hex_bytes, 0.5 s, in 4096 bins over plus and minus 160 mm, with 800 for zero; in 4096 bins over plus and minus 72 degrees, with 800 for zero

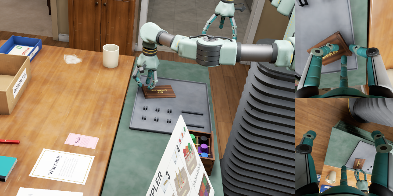R 403 615 1498, 0 100 0, -25 0 -97, 142, tips 0 -82 147, 71 41 147, -71 41 147. L 70 785 1258, 1 100 0, -98 0 -21, 31, tips 0 24 146, 20 -12 147, -20 -11 147. Base. Camera 1635, 5 56 82, 100 -10 0

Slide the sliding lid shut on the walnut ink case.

8008008008008008000008008008008008008008008008007FA7878AD800800800C45800800800800800800800800800800800800
